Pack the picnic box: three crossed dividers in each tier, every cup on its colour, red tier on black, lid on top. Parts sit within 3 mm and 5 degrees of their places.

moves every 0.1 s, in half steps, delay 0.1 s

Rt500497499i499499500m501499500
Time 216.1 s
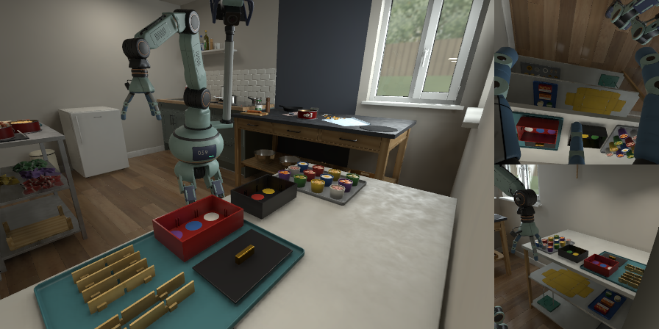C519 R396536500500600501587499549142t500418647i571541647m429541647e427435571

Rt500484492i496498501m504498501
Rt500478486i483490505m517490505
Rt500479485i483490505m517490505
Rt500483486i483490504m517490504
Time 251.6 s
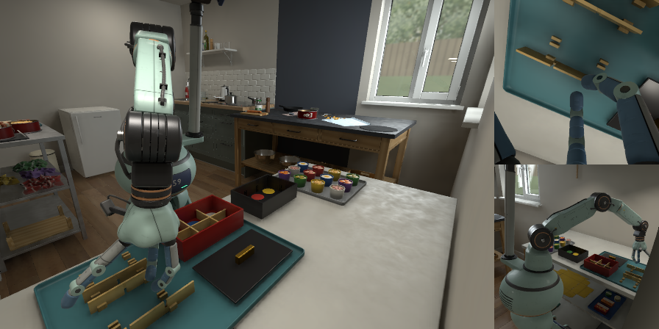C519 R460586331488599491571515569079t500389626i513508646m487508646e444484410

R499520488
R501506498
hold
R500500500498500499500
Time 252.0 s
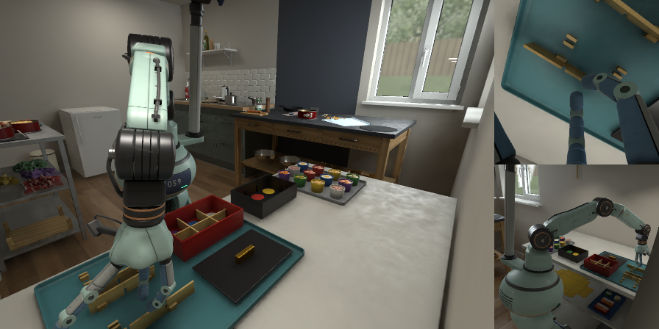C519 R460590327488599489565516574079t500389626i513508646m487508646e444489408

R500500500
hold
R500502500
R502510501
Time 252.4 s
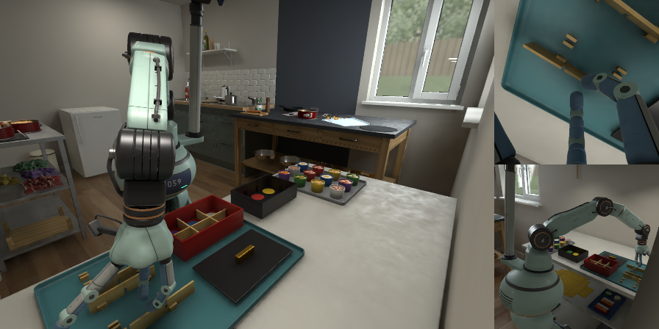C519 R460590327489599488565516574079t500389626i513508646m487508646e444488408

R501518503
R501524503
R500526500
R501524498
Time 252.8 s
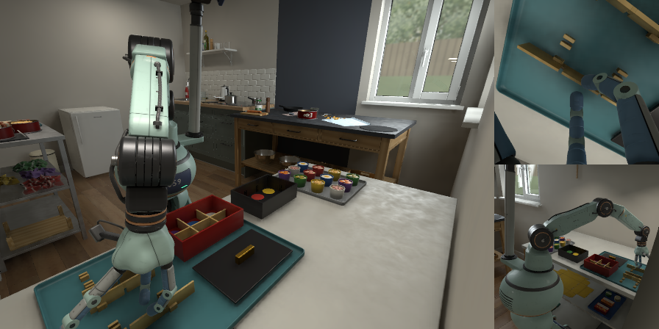C519 R460594327489599488565516574079t500389626i513508646m487508646e444490407

R500520500
hold
R500502500
hold
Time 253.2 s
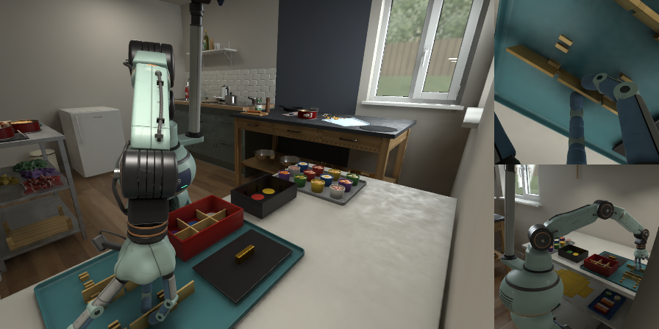C519 R460598327489599488565516574079t500389626i513508646m487508646e444493407

hold
R500500500i497498500m503498500
Ri496498499m504498499
Ri496497499m504498499
Ri495497499m505497499
Ri495497499m505497499
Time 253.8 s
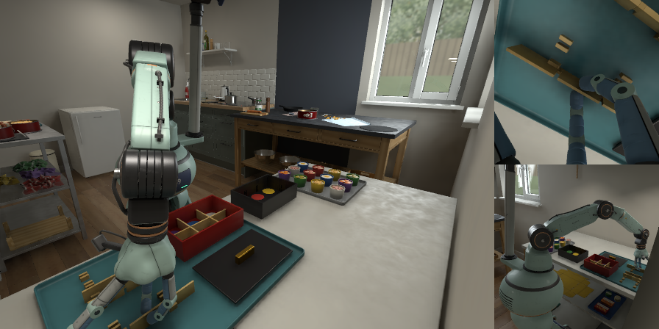C519 R460598327489599488565516574074t500389626i510506646m490506646e444493407

Ri495497498m505497498
Ri493497497m506497497
Ri492498496m507498496
Ri492499496m508499496
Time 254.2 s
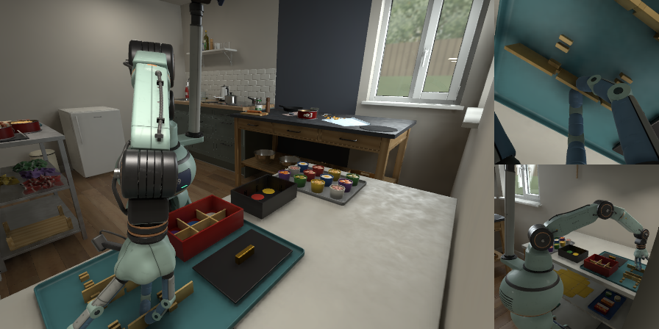C519 R460598327489599488565516574070t500389626i508503645m491503646e444493407

Ri491500496m509500496
Ri491501496m509501496
hold
R500496500
R501480503
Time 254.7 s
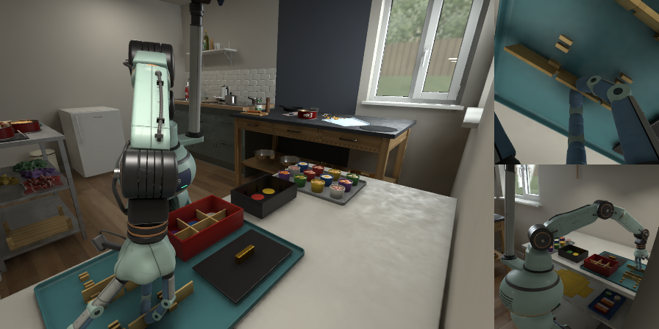C519 R460598327489599488565516574070t500389626i507504645m492504645e444493407

R505462509
R517454533
R530454557
R540462577
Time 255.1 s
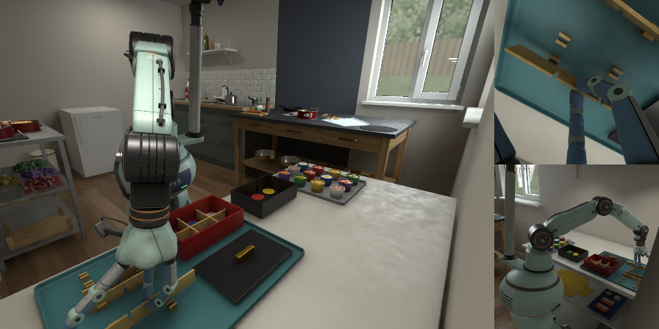C519 R462591331489599488565516574070t500389626i507504645m492505645e445486410

R546470589
R549476592
R550480595
R551482598
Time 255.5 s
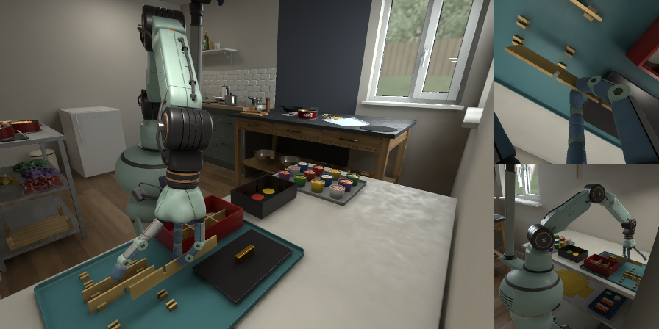C519 R471584349489599488565517574070t500389626i507504645m492505645e449471421

R551484596
R550488595
R551490598
R550490595
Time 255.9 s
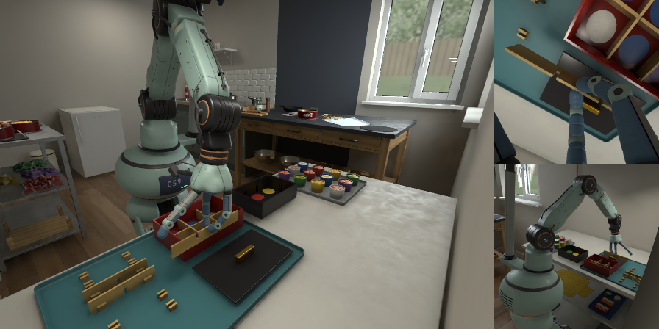C519 R482580371488599488565517574070t500389626i507504645m492505645e454460433

R551490596
R551492596
R551494598
R551496598
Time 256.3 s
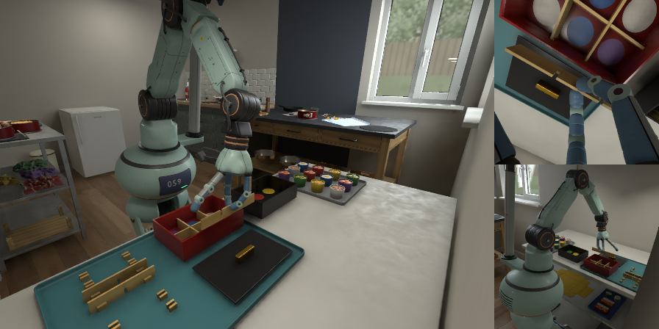C519 R492578392488599487565517574070t500389626i507504645m492505645e458454444

R551496596
R551498596
R551500598
R550500595
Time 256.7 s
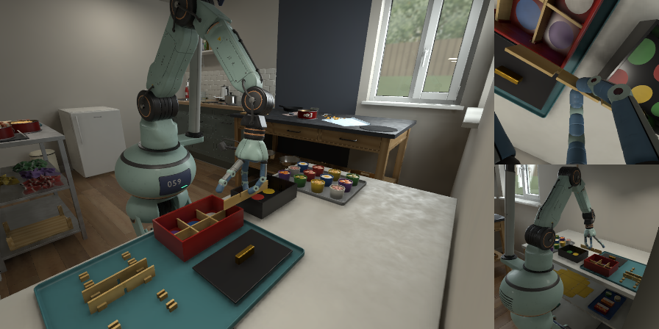C519 R503577414488598487565517574070t500389626i507504645m492505645e462451454

R550502595
R546506589
R540510577
R530516557
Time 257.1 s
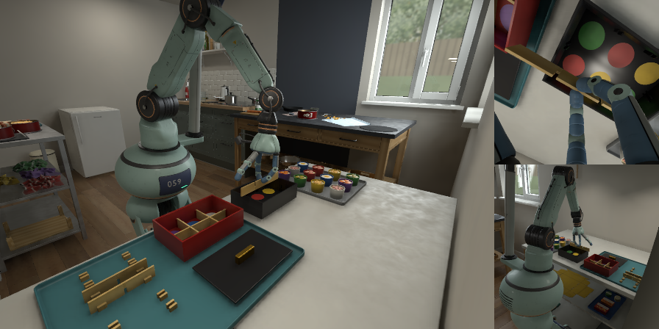C519 R513578435488598487565518574070t500389626i507504645m492505645e466451463

R518520536
R507512517
hold
R500500500501500498500
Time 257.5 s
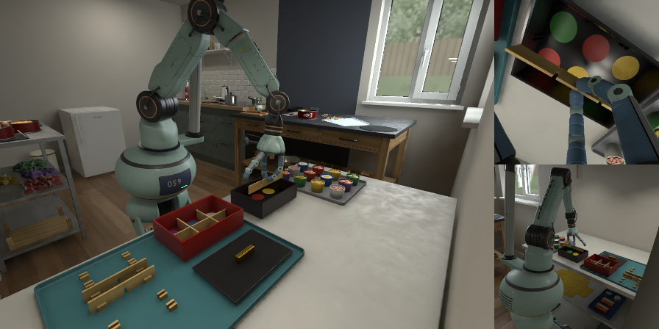C519 R518581444488598487565517574070t500389626i507504645m492505645e470453466

hold
hold
R497500501500502500500
R495502502
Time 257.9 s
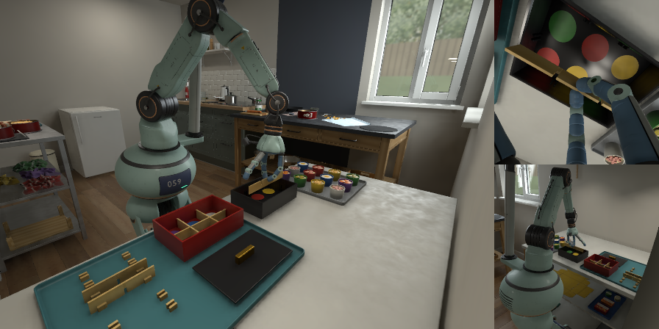C519 R518581444489599488565517574070t500389626i507504645m492505645e470453466

R494502504
R494502504
R496508503500502500500
R497518501
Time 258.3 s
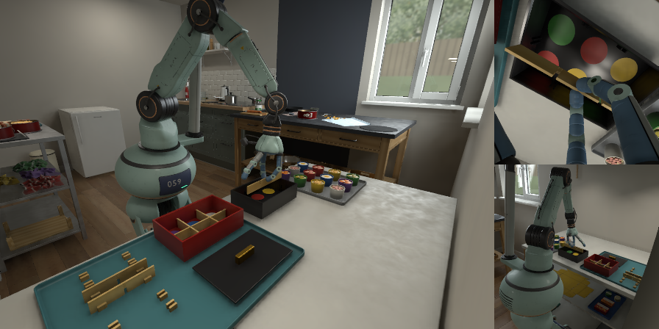C519 R517581445489599488566517573070t500389626i507504645m492505645e470453466

R500528500
R500532500
R498532499
R498534499
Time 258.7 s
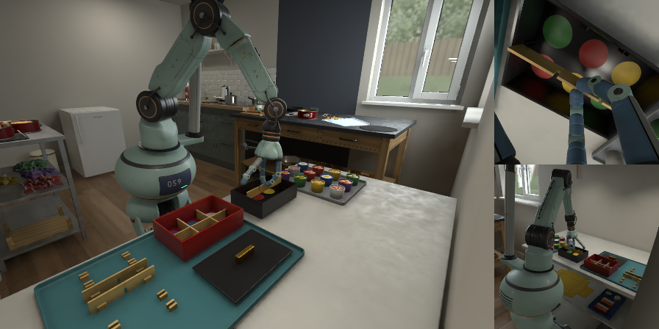C519 R517587445488599488567517573070t500389626i507504645m492505645e473456465

R500530500
R500528500
R500522500
R500518500
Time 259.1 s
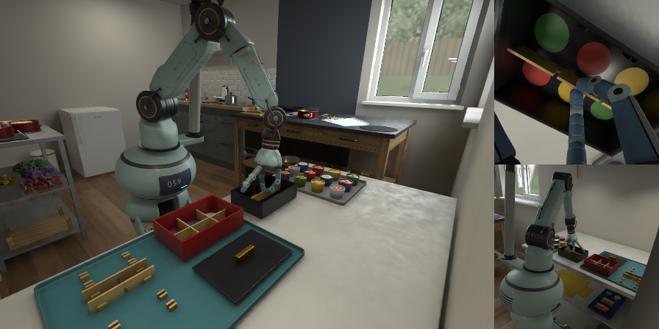C519 R516594445488599488567517573070t500389626i507504645m492505645e477460463

hold
hold
Ri503502500m497502500
hold
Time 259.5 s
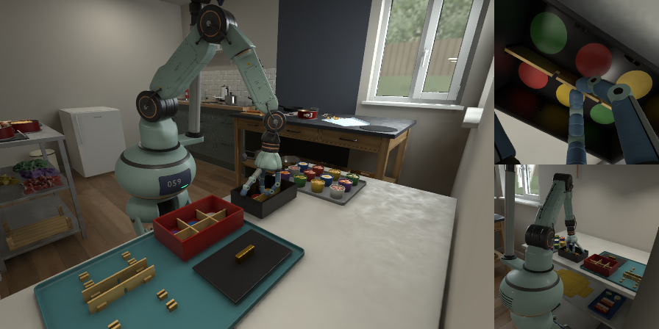C519 R516596445489599488567517573070t500389626i507504645m492504645e478461463

Ri503502500m497502500
Ri503502500m497502500
Ri503502500m497502500
Ri503502501m497502501
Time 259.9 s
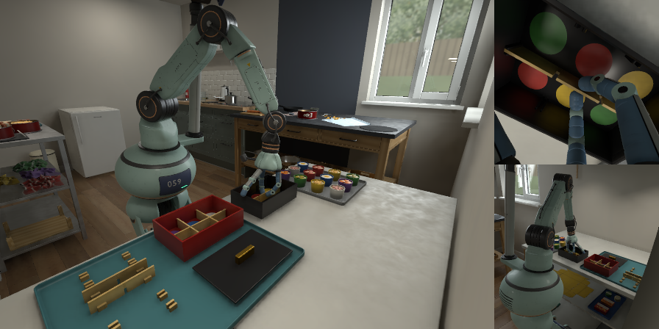C519 R516596445488599488567517573075t500389626i511506645m488506645e478461463

Rm499501502
Ri501501502
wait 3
R500480500
R497460496
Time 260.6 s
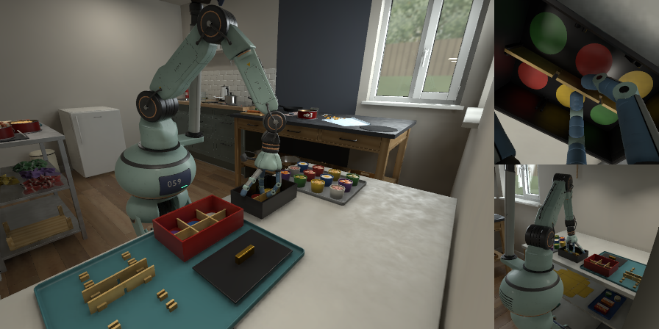C519 R516595445488599488567517573079t500389626i513508647m486508647e478461463

R485452484
R468452465
R450462443503500499500
R437476428
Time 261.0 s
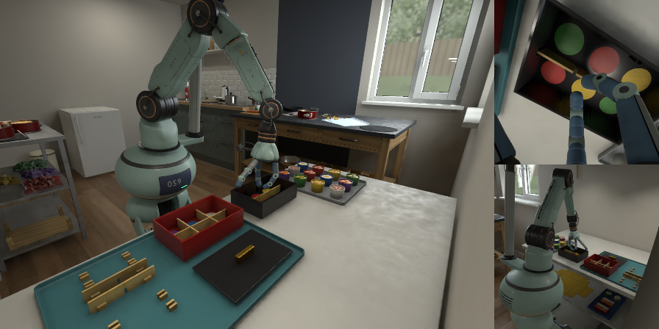C519 R512585439489599488567516573079t500389626i513508647m487508647e471454463

R431486422501500498500
R428490419501500498500
R430492420503500499500
R428494419503498499500
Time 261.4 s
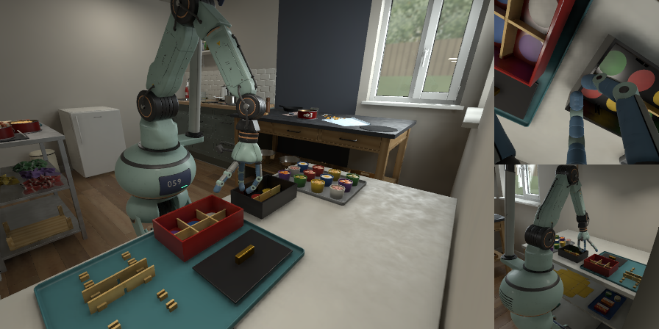C519 R497582422491599491567513573079t500389626i513508647m487508647e461450456

R429494421502498496500
R429494421502500496500
R429496421503500499500
R428498419503500499500
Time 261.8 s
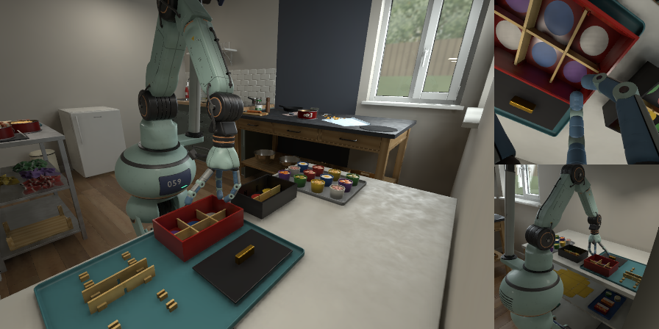C519 R481581404494600493567509574079t500389626i513508647m487508647e452449449

R428500419504500497500
R430500420
R429502421501500498500
R427504421504500497500
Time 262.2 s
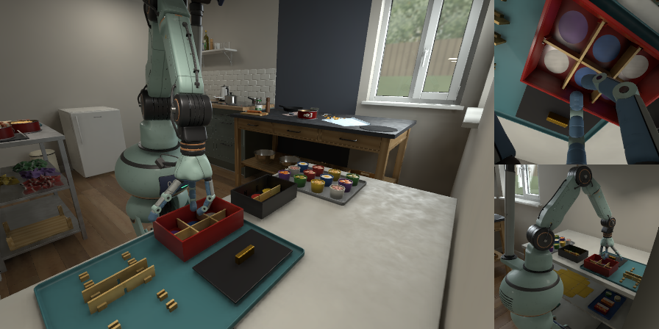C519 R466581386496600496567506574079t500389626i513508647m487508647e446451440

R427506421
R429508421501500498500
R429510421501500498500
R431514422501500498500
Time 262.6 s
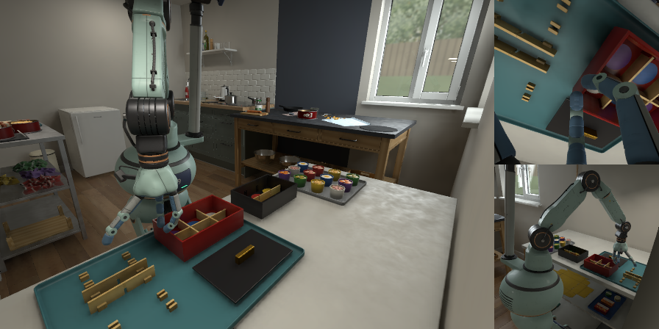C519 R451582368498600499567502574079t500389626i513508647m487508647e439456429

R438518430501500498500
R446522441
R465528458500500500500
R482530478
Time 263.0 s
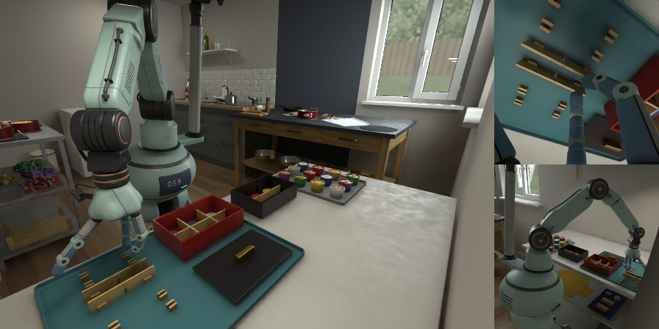C519 R438587354499600500567500575079t500389626i513508647m487508647e432465419

R491518491500500500500
R496506498
R500500500
hold
R502500501
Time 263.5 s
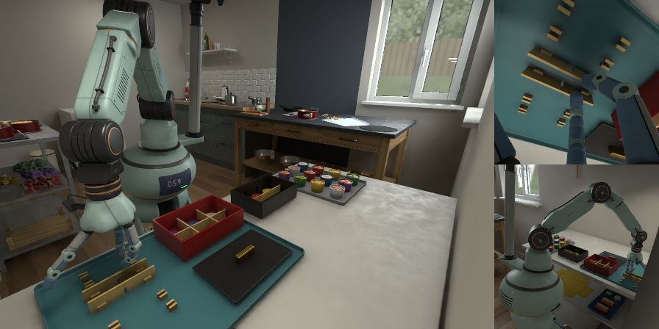C519 R436590352500600501567500575079t500389626i513508647m487508647e431469415

R502508501
R502518501
R502526501
R500528500
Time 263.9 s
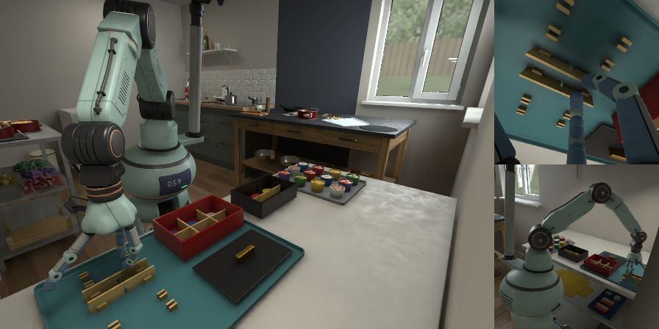C519 R437592352500600501567500575079t500389626i513508647m487508647e431470415

R500524500500498500500
R500518500
R500512500
hold
